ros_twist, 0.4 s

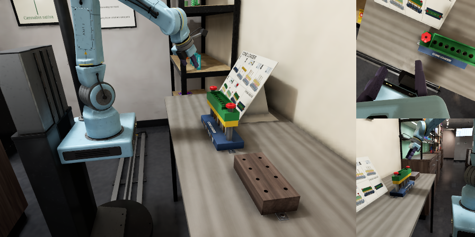R 468 -15 271, 46 29 -84, 53 -85 0, 60. Base. Camera 295 -897 428, 10 91 -40, 99 -12 -4

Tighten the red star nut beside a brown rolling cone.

twist: {linear: {x: -0.009, y: 0.002, z: 0.003}, angular: {x: 0.04, y: -0.07, z: 0.15}}
gripper: {position: 0.060}
cmd_vel: {linear: {x: 0.000, y: 0.000}, angular: {z: 0.000}}
